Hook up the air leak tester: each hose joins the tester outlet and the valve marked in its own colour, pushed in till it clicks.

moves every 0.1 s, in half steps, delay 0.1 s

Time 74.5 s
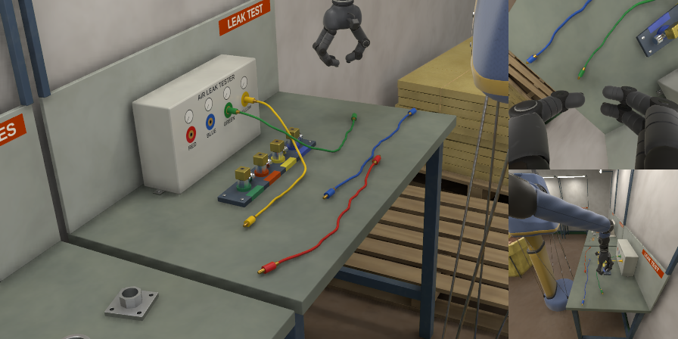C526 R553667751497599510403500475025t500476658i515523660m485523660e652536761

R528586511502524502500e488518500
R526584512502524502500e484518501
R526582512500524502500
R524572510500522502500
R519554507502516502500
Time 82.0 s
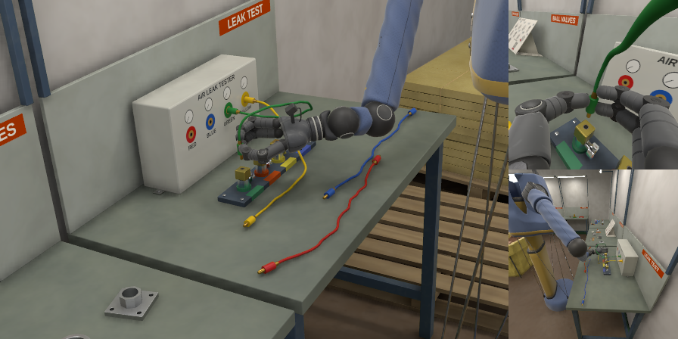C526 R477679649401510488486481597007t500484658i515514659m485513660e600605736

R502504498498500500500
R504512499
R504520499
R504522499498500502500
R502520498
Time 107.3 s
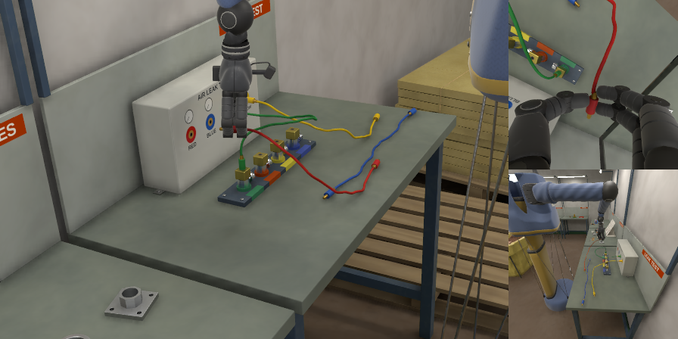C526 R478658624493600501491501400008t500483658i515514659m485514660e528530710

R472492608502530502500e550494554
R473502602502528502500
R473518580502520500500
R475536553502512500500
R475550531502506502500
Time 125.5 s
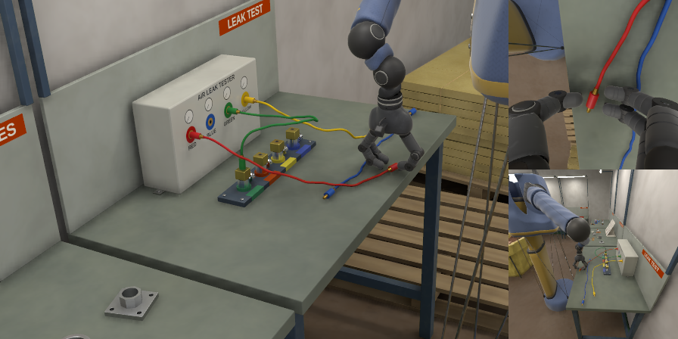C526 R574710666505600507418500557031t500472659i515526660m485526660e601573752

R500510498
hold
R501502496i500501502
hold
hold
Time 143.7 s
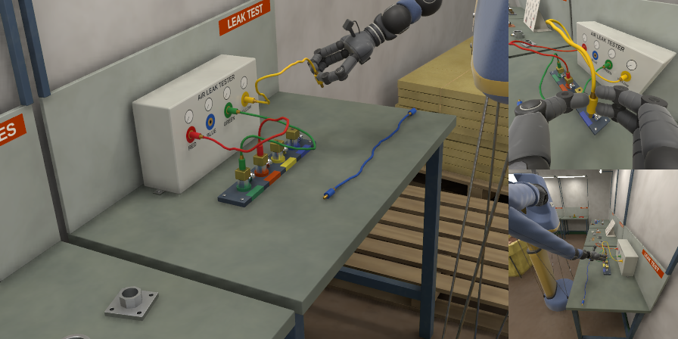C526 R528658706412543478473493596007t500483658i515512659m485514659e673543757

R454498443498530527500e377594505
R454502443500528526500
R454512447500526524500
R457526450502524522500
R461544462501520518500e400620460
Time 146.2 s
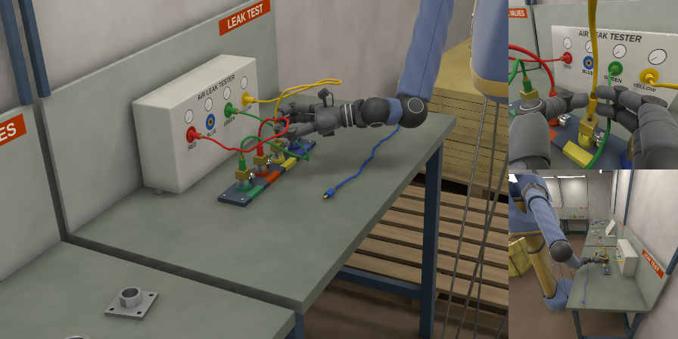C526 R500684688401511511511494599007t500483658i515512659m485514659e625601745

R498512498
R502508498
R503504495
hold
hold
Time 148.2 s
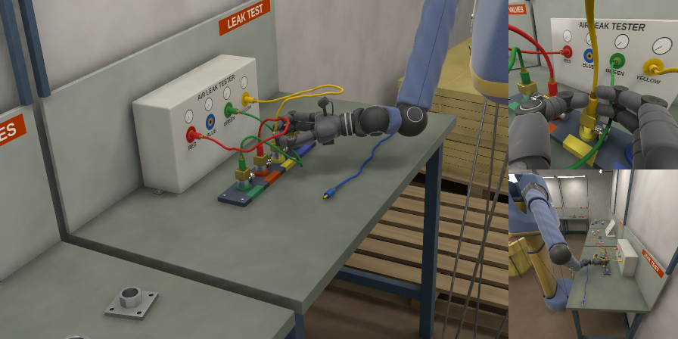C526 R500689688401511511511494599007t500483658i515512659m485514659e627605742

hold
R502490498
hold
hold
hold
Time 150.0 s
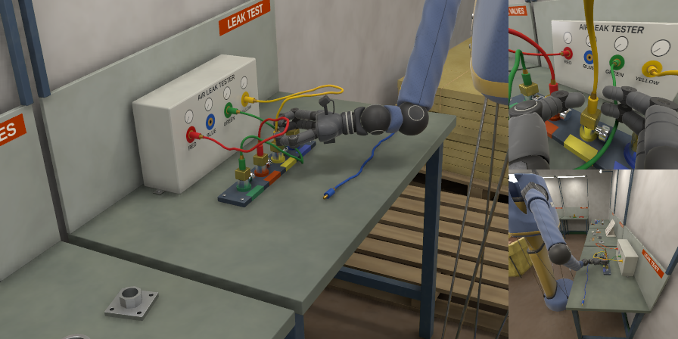C526 R501688687401510511511494599025t500476659i515523660m485523660e627605743

R499498496510500498500t500504500i500496500m500496500
R499498496512500500500i500495500m500495500
R499498496510500500500t500504500i500495500m500495500
R499498496506500499500t500503500i500495500m500495500
Rt500503500i500495500m500495500
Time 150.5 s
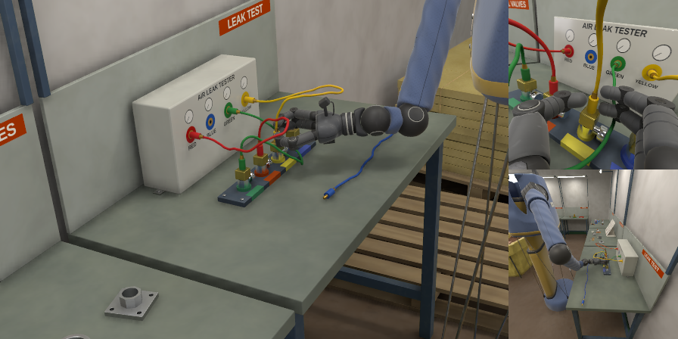C526 R501688687401510512511487599017t500479659i515519660m485519660e627605742

Rt500503500i500495500m500495500
Rt500504500i500495500m500500499
Rt500499500i500495500
Ri500494499m500501499
Rt500504497i500496497m500495498
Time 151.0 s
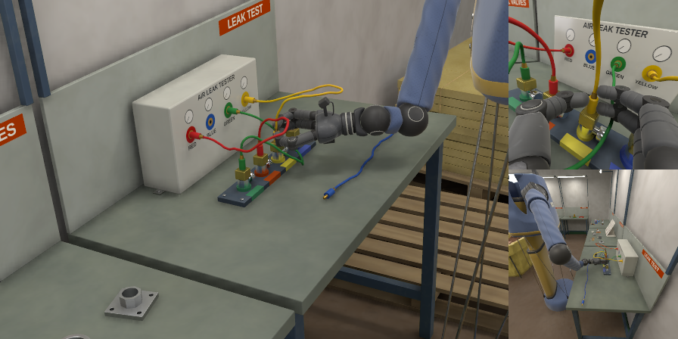C526 R500688687401511512511486598011t500482660i515515661m485516660e627605742

Rt500510494i500493495m500491497
Rt500514492i500490493m500489495
Rt500512493i500490494
Rm500490496
hold
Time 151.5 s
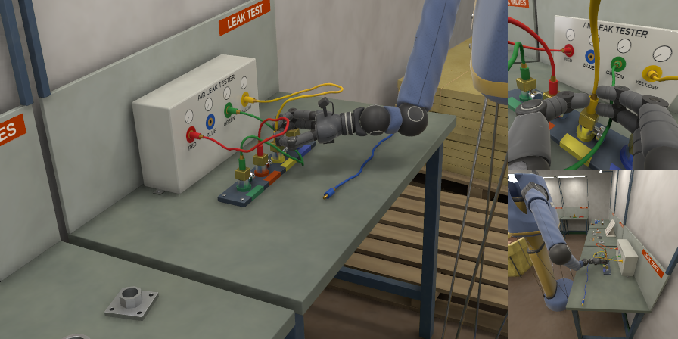C526 R500688687401511512511486598007t500484658i515513660m485514659e627605742

Ri500490495
R502494498
R502492498
R499484496
R499474496
R500466498
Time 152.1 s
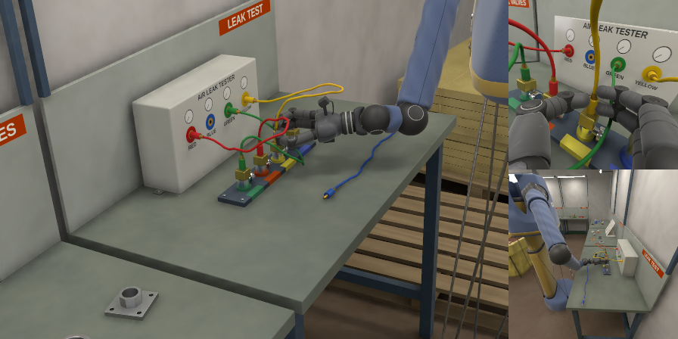C526 R500687687401511512511486598007t500484658i515513660m485514659e627605742

R502470498
R502482498
R500492498
hold
hold
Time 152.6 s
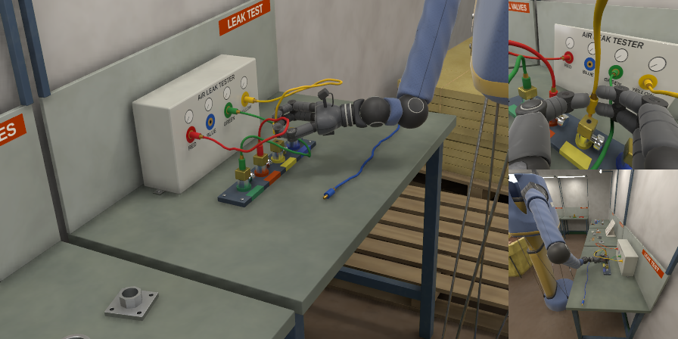C526 R500682687401511512511486598007t500484658i515513660m485514660e629602744

hold
hold
R508500497e496494503
R510506498498500498500
R504510499
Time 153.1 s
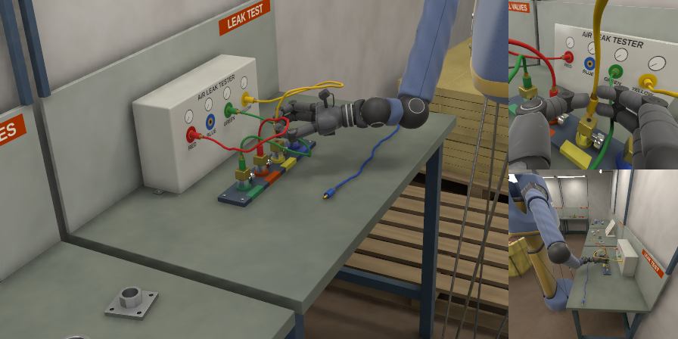C526 R501683687401511512510486598007t500484658i515513660m485514660e628602744

R500514500
R500512498
R501508496
R504504497
hold
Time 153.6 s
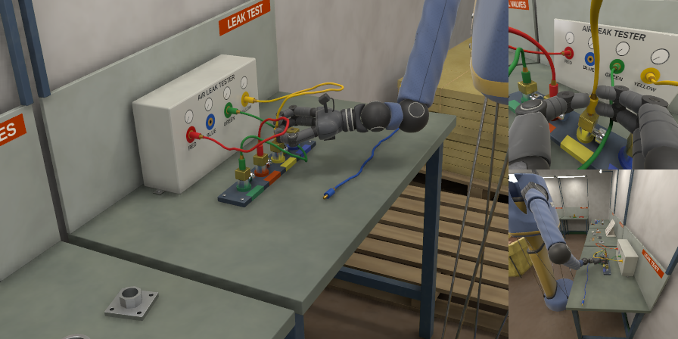C526 R501686687401511512510487599007t500484658i515513660m485514660e628603743

hold
hold
R502508498
R502518498
R502524500
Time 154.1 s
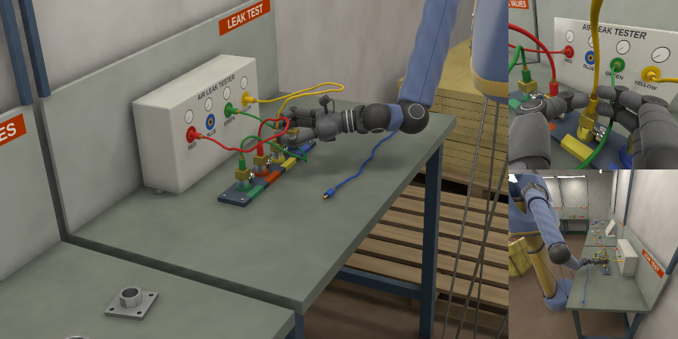C526 R501688687401511512510487599007t500484658i515513660m485514660e628604743

R504526499500500498500
R506520497t500512494i500489495m500489495
R506516497
R506502497
R506488497e501490506
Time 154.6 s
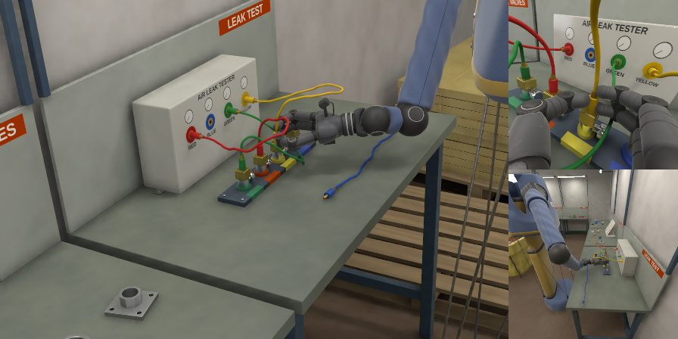C526 R501689687401512512511488599007t500484658i515514660m485514660e627605742

R504486497
Rt500513492i500488494
hold
hold
hold
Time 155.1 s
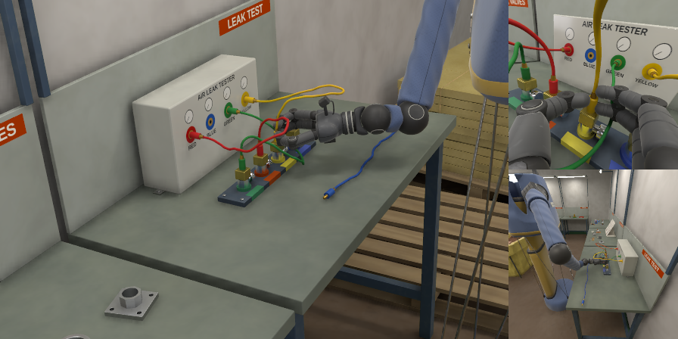C526 R501688687401512512510487599006t500484659i515513661m485513661e627604743

R502496498t500512493i500490494
R502500498t500506496i500496497m500496497
R504500497500500500500t500496500i500506499m500505499
Rt500491501i500510499m500509499
R504498499t500491501i500510499m500510500
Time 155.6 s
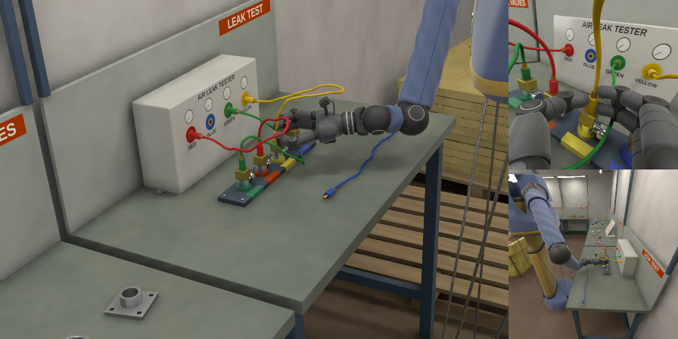C526 R501688687401511512511487599011t500482659i515516660m485516660e627605742

R504496499t500494499m500507500
R511494496t500498499i500502500m500503500
R523490494t500500499
R545486492t500501500m500499500
R563482489
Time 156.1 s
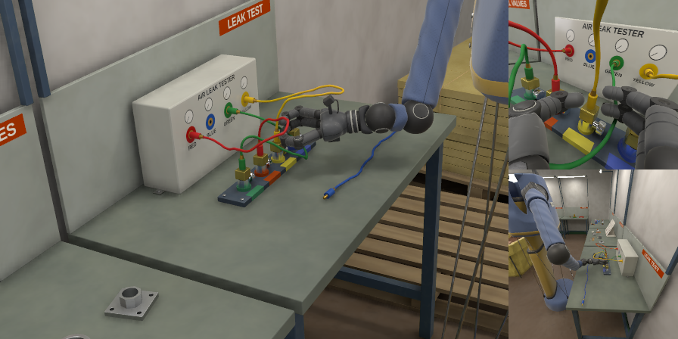C526 R505687687401512512510487599026t500475658i515523660m485524660e629604743

R579484487e561496504
R587486485e563496503
R597488488500498498500e558482508
R608488492499494494500e560458518
R611486499498490486500e568428529
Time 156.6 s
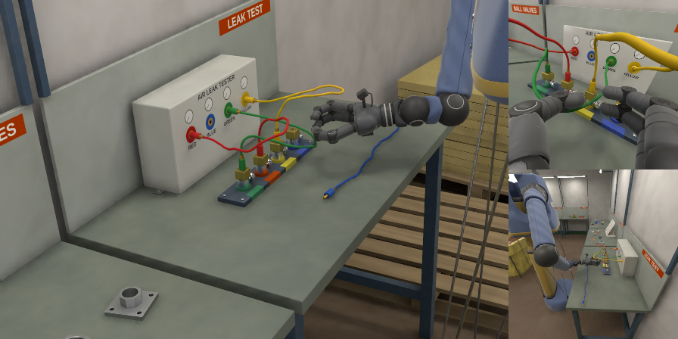C526 R528684684402514511509487599025t500476658i515523660m485523660e644601745

R603484509498486478500e570394541
R594482518497482472500
R587482524499478470500
R580482527499478470500
R574482530501478469500
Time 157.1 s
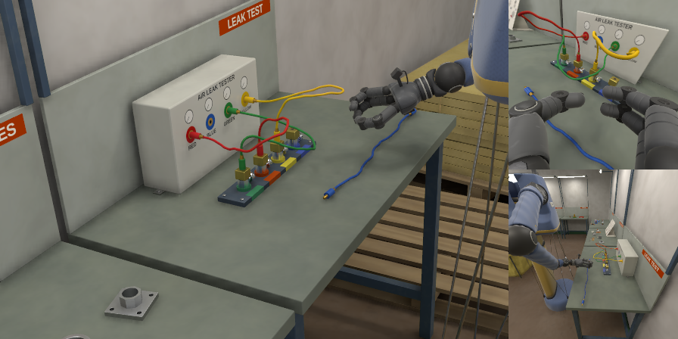C526 R554681688407536497492489599024t500476658i515523660m485523660e663573754

R568478541503478467500
R559476551503478467500
R556476557504478467500
R556474570506476464500
R559470583510472462500e564378471
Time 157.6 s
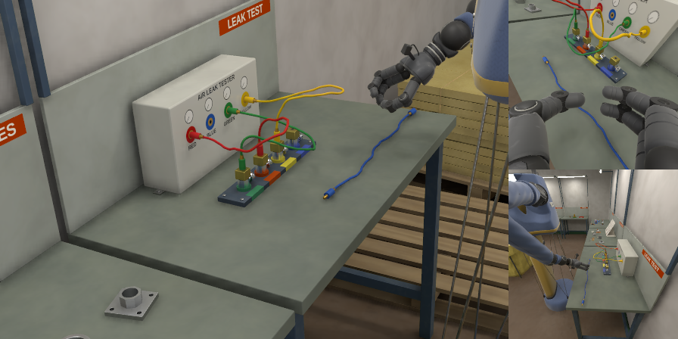C526 R572677700423561482471491595024t500476659i515523660m485523660e683536754

R558474594513470459500
R559482597515470457500
R552500603519470458500
R542520606521470458500
R536536605524470459500
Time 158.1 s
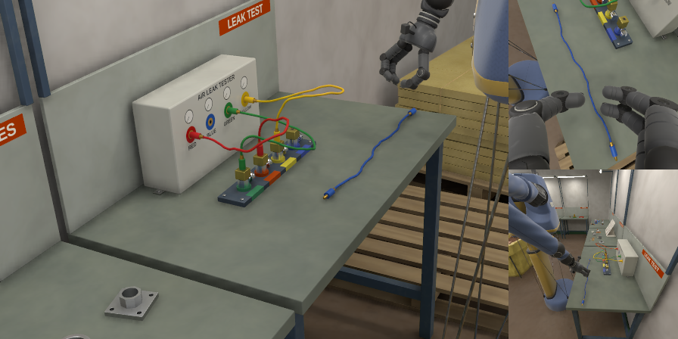C526 R589674726456587477444494582024t500476659i515523660m485523660e694513748

R534544606526470461500
R535548600530468462500
R537550587532468464500
R540552570533470468500
R541554552532472472500
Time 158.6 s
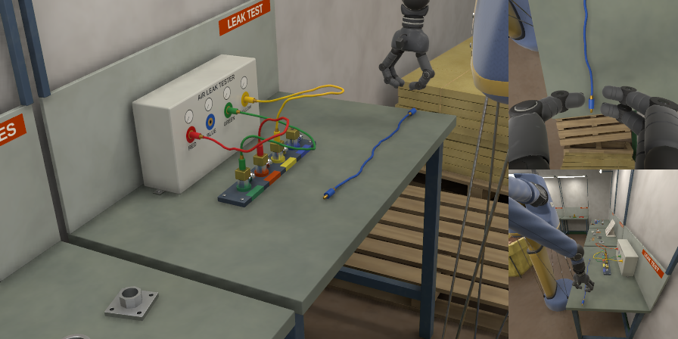C526 R600688752491599493422498562024t500476659i515523660m485523660e685523753

R536544532527478479500
R525528518520486484500
R514512510513494492500
hold
hold
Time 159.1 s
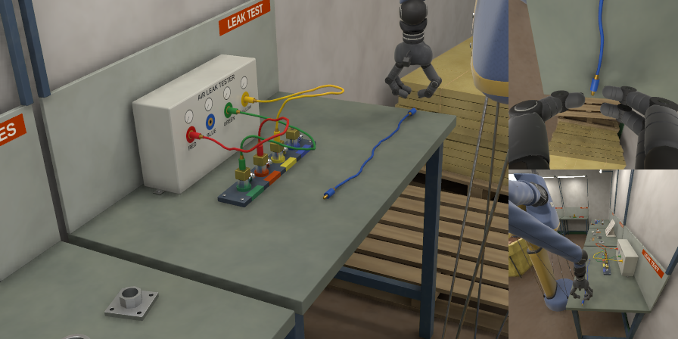C526 R607697759505599509414499550024t500476659i515523660m485523660e679533756

hold
hold
R497512494500498500500
R495530493
R492544491500498498500
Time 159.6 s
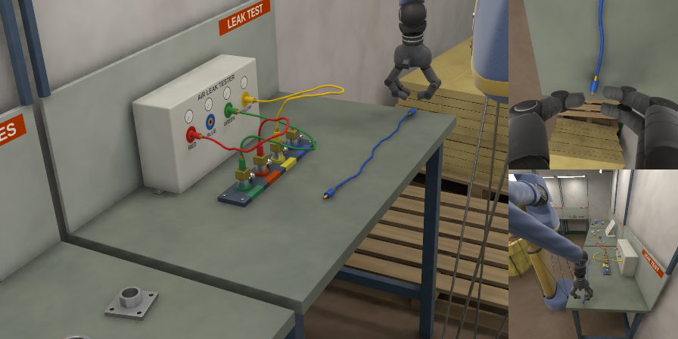C526 R607698759505599509413499550024t500476659i515523660m485523660e678534756

R492550489500498498500
R494544489
R497532492t500504500i500496500m500496500
R501520496
R503510495t500504500i500495500m500495500
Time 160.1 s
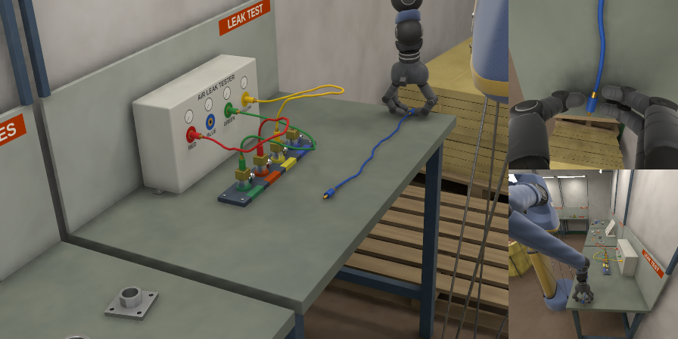C526 R605711758506599509413501549021t500478658i515521660m485521660e673544757

R503504495t500503500i500496501m500495500
Rt500503500i500496501m500496500
Rt500503500m500495500
R503500495t500503500i500497501m500495500
Rt500498500i500497501m500501500
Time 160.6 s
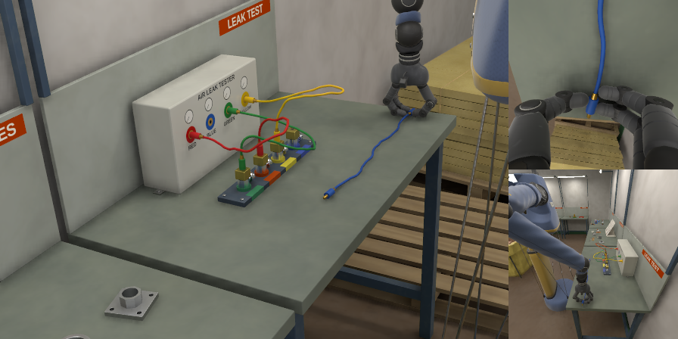C526 R604712758505599509413500549012t500482659i515517659m485515660e673545757

Ri500496501
hold
Ri500496501
hold
Ri500496501
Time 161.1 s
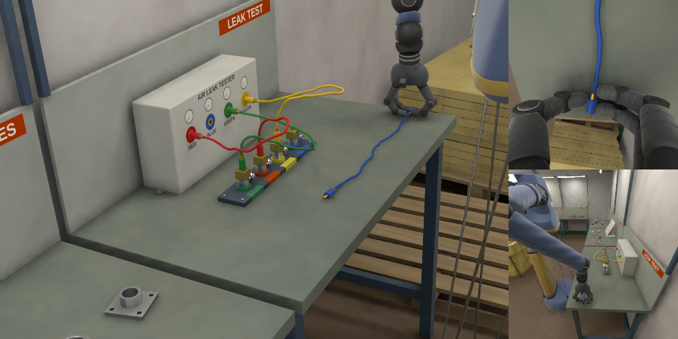C526 R604712758505599509413500549013t500480659i515513659m485516660e673545757

hold
R503500495i500496501
R501498496i500496501
Ri500496501
Rt500506498i500498499m500497499
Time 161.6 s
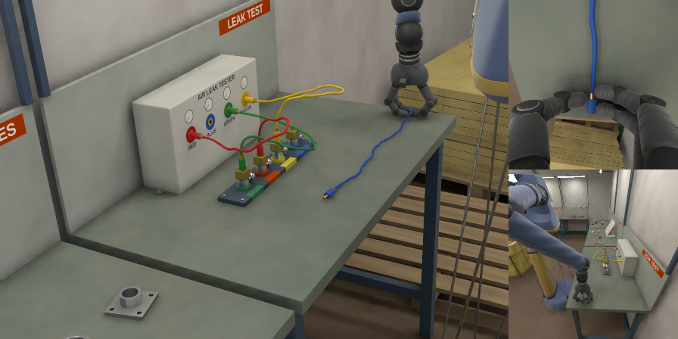C526 R604712758505599509413500549012t500479659i515510660m485516660e673545757

R501496496t500511495i500495497m500493497
R501490496t500515493i500492495m500489495
R499472494496504503500i500491495
R497446492487510508500i500490495
R496422490480518514500m500490495
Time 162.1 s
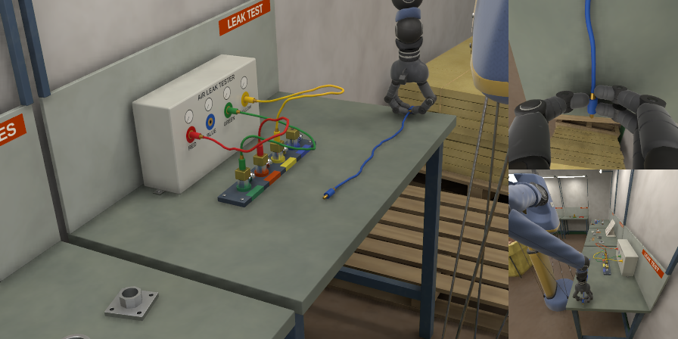C526 R604708757504600507414500551007t500483658i515511660m485515660e674543757

R494400487471526521500
R489390482466534528500t500513493m500489495e561400477
R483394474465536534500e562408471
R473408462466534536500e558426470
R460424446468534538500
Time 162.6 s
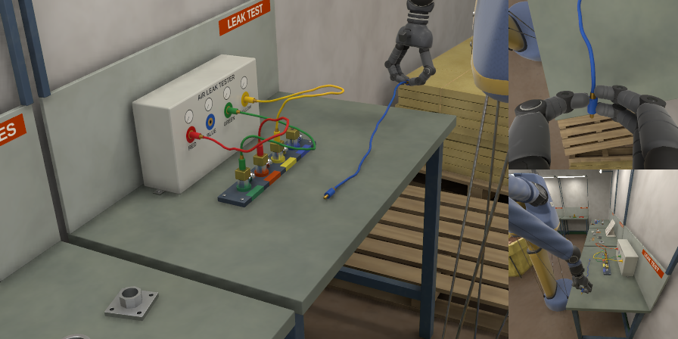C526 R600682751479596482431498572007t500483658i515511660m485515660e688519752

R447440430471536542500
R440452419473536545500
R433464416477534546500
R428476421480534548500
R423494430482532548500
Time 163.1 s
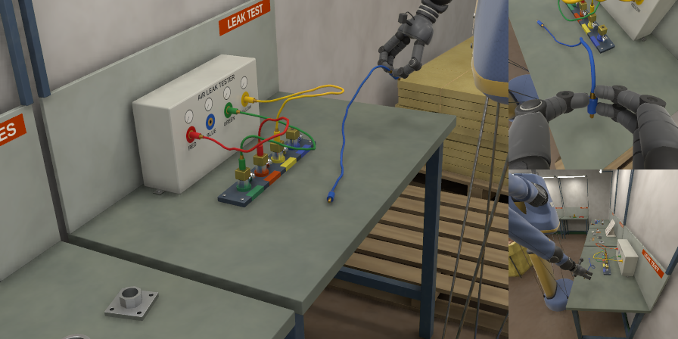C526 R583669732439575475458496591007t500483658i515511660m485515660e697511747

R420512445486530547500
R419524455490524546500
R425530462491516544500
R427532466491508544500
R425530464493504544500
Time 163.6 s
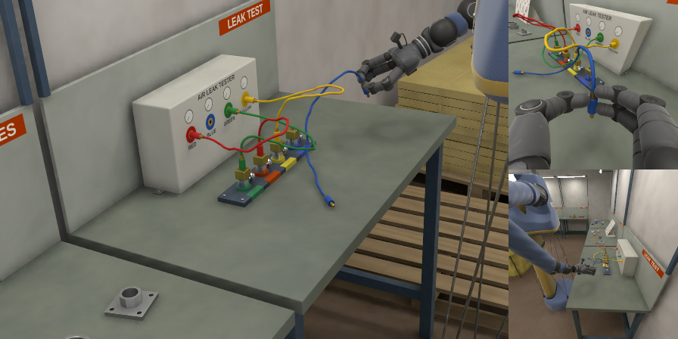C526 R561673720411542482478496598007t500483658i515511660m485515660e684535754

R419530463495502541500
R413526464496502535500e406632498
R411520468496502523500e420602493
R410512475498502513500e436572493
R413508478
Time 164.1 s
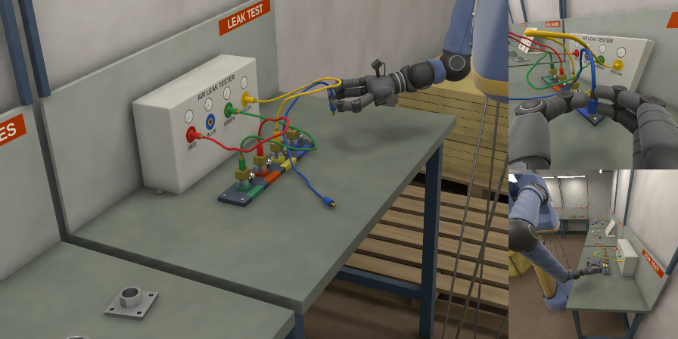C526 R538680712403514481481495598007t500483658i515511660m485515660e661567756

R419506479
R426504480
R434502483
R443502487
R453500488e467514497
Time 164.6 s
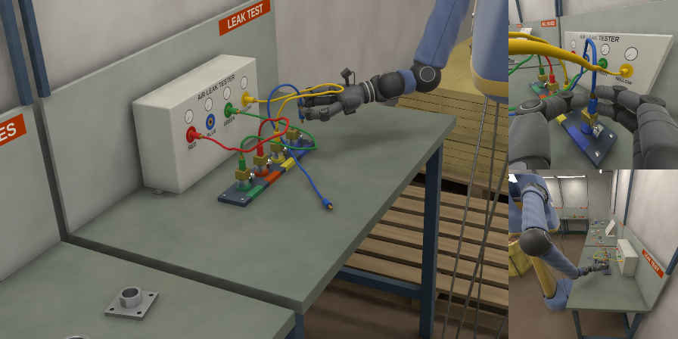C526 R517682707403513482481494598007t500483658i515511660m485515660e649577755

R470498491t500511494i500491495m500491495
R483498493t500509495i500492496m500492496
hold
R500498498
hold
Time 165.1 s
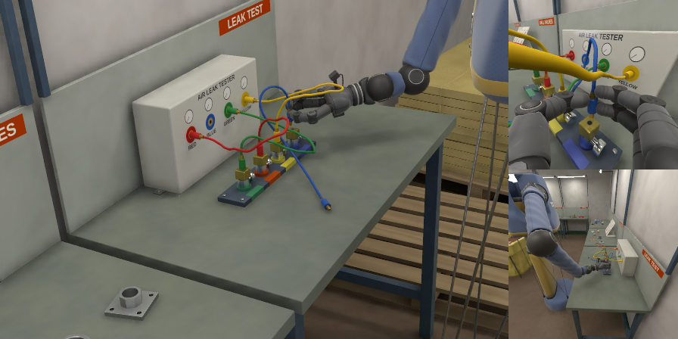C526 R511682706403513482481494598007t500483658i515511660m485515660e644580754

hold
hold
R508502499494500503500
R512508498490500504500
R508512497492500503500t500510495m500491496
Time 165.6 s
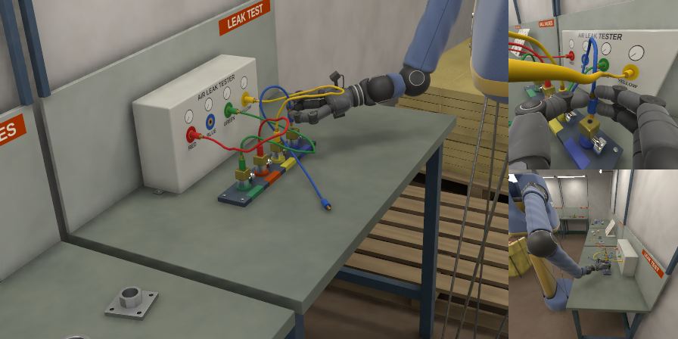C526 R512683706402512481481497598007t500483658i515511660m485515660e644581754

R499512496t500509495m500492496
R499512496
R502508498
hold
R502500498t500510494i500491495m500491495
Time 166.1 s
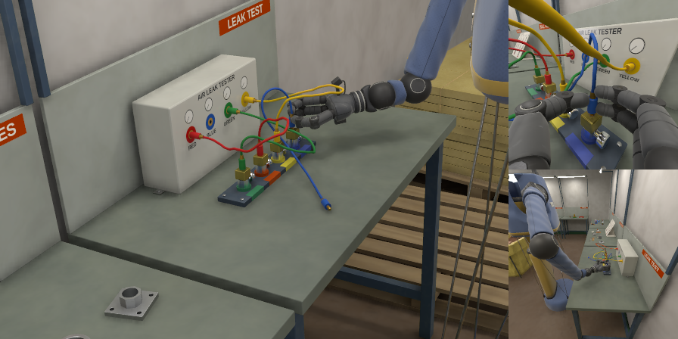C526 R512687706402510481481499598007t500483658i515511660m485515660e643584752

Rt500512494i500490495m500490495
Rt500513493i500489494m500489495
R502500498
R502508498
R502516498
R502524498
R502526498
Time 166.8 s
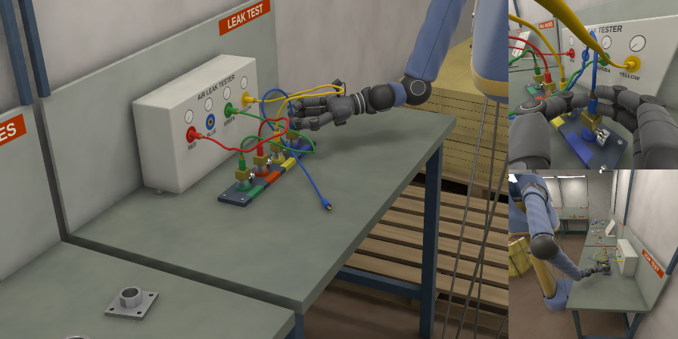C526 R512688706402510481481499598007t500483658i515511660m485515660e643586752

R503522495
R503520495
R503506495
R503490495
R501488496
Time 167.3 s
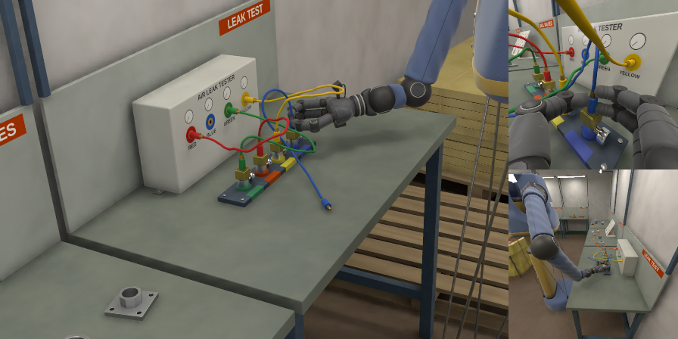C526 R512689706402510481481499598007t500483658i515511660m485515660e642587752

hold
hold
hold
R501494496m500489494e492500499
R502498498t500508495i500494496m500493496
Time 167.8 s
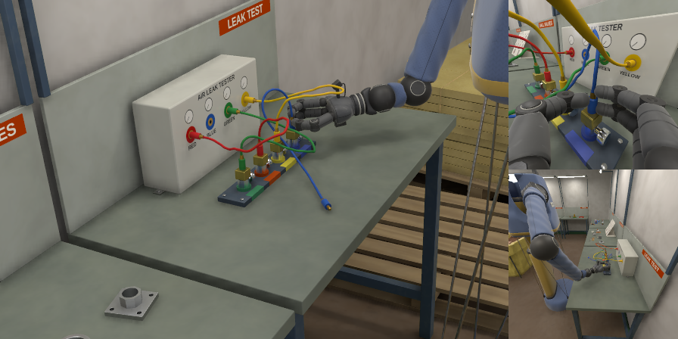C526 R512688706402510481481499598007t500483658i515511660m485515661e643586752

Rt500499498i500504498m500502498
Rt500493500i500510499m500507499
Rt500492501i500511500m500508500
R504496499t500493501i500510501m500507500
R512494500t500497501i500505501m500503501
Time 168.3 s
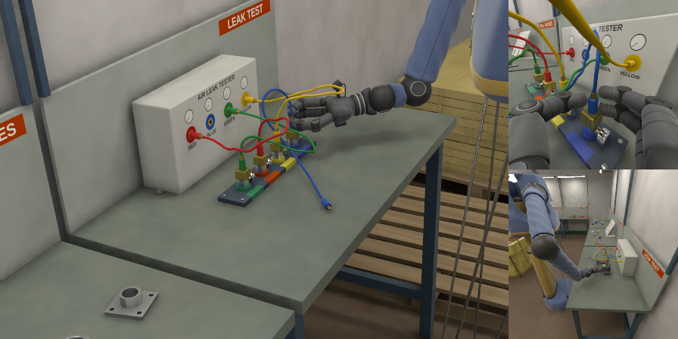C526 R512688706402510481481499598019t500478658i515519659m485520660e642586752

R525490502i500501500m500501500
R546486506
R565484511t500501500
R588484516
R603484521500496500500e546462508
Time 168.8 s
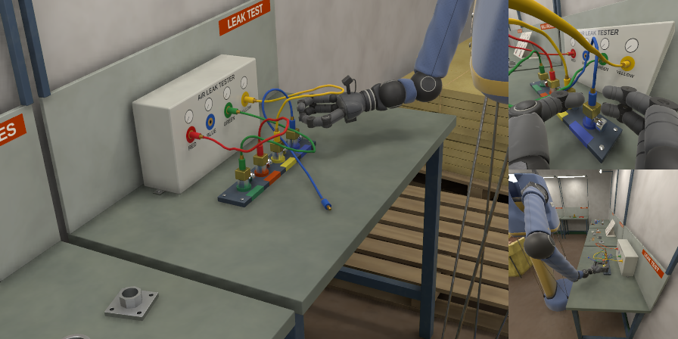C526 R521686708402511481481499598025t500475659i515523660m485523660e649582753

R603488519500488498500
R594486516501476494500
R577486509504460489500
R561484504508446486500
R553484501509440484500
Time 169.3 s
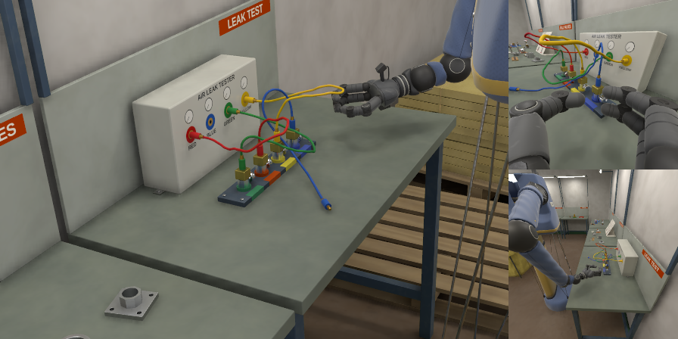C526 R547683712407516465465499594025t500476659i515523660m485523660e662566756

R551484501509440482500
R545484501509444484500
R536484500510450488500
R532484497510454490500
R527486491513456492500
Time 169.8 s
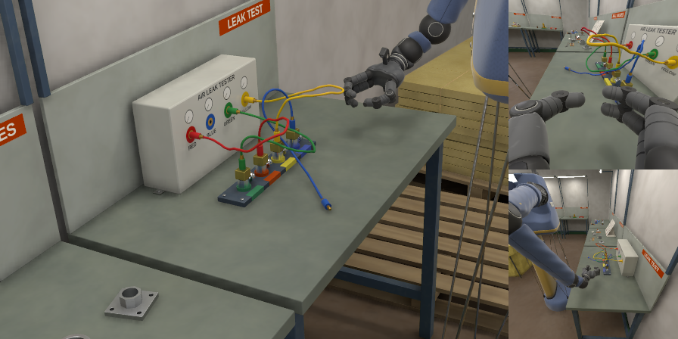C526 R560681712437530428424499565025t500476659i515523660m485523660e669550758

R522488486513456492500
R517488481513454492500
R510490474513452494500
R502490463513450494500
R496492454515446495500e397516513
